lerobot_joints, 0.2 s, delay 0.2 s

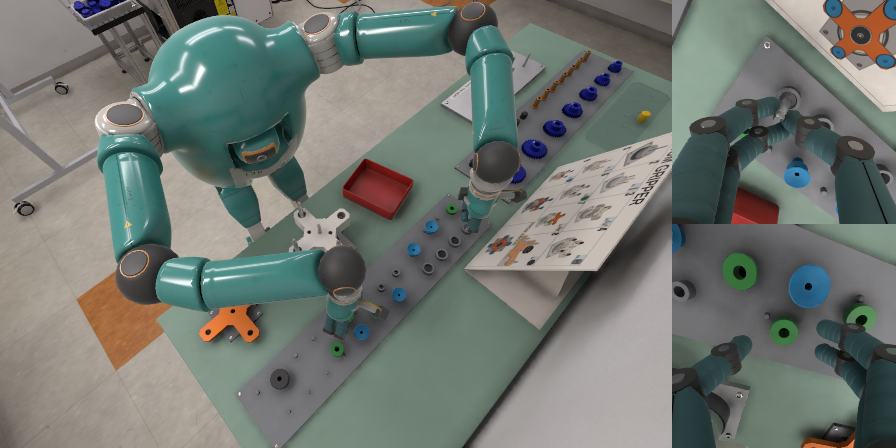R joints 111 42 -71 78 -90 92 -60, 579 -60 48, 0 1 -100, 50 -87 -1, 55, tips 0 -37 146, 12 35 147, -12 35 147. L joints 121 71 -96 88 -81 85 -3, 572 299 60, -2 15 -99, 71 -70 -12, 0, tips 0 7 145, 12 -12 148, -12 -2 144. Torso joints 373. Base. Camera 745 -158 756, -43 25 -87, 57 82 -5
{"right_j1.pos": 111.2, "right_j2.pos": 42.0, "right_j3.pos": -71.3, "right_j4.pos": 78.0, "right_j5.pos": -90.3, "right_j6.pos": 91.6, "right_j7.pos": -59.6, "right_grip.pos": 43, "right_thumb_x.pos": 0.0, "right_thumb_y.pos": -36.6, "right_thumb_z.pos": 145.7, "right_index_x.pos": 11.5, "right_index_y.pos": 35.4, "right_index_z.pos": 146.7, "right_middle_x.pos": -11.5, "right_middle_y.pos": 34.8, "right_middle_z.pos": 146.5, "left_j1.pos": 121.3, "left_j2.pos": 70.6, "left_j3.pos": -95.9, "left_j4.pos": 87.8, "left_j5.pos": -81.4, "left_j6.pos": 84.6, "left_j7.pos": -3.3, "left_grip.pos": 0, "left_thumb_x.pos": 0.0, "left_thumb_y.pos": 6.7, "left_thumb_z.pos": 144.7, "left_index_x.pos": 11.5, "left_index_y.pos": -11.5, "left_index_z.pos": 147.6, "left_middle_x.pos": -11.5, "left_middle_y.pos": -1.8, "left_middle_z.pos": 144.0, "t1.pos": 372.9, "forward.pos": 0.0, "left.pos": 0.0, "turn_left.pos": 0.0}

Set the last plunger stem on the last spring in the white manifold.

{"right_j1.pos": 111.2, "right_j2.pos": 42.0, "right_j3.pos": -71.3, "right_j4.pos": 78.0, "right_j5.pos": -90.3, "right_j6.pos": 91.6, "right_j7.pos": -59.6, "right_grip.pos": 44, "right_thumb_x.pos": 0.0, "right_thumb_y.pos": -36.8, "right_thumb_z.pos": 145.7, "right_index_x.pos": 11.5, "right_index_y.pos": 35.6, "right_index_z.pos": 146.6, "right_middle_x.pos": -11.5, "right_middle_y.pos": 35.0, "right_middle_z.pos": 146.5, "left_j1.pos": 121.9, "left_j2.pos": 70.9, "left_j3.pos": -95.5, "left_j4.pos": 87.9, "left_j5.pos": -81.1, "left_j6.pos": 85.5, "left_j7.pos": -3.4, "left_grip.pos": 0, "left_thumb_x.pos": 0.0, "left_thumb_y.pos": -4.3, "left_thumb_z.pos": 139.6, "left_index_x.pos": 11.5, "left_index_y.pos": 3.8, "left_index_z.pos": 141.3, "left_middle_x.pos": -11.5, "left_middle_y.pos": 2.0, "left_middle_z.pos": 142.3, "t1.pos": 372.9, "forward.pos": 0.2, "left.pos": 0.0, "turn_left.pos": 0.0}
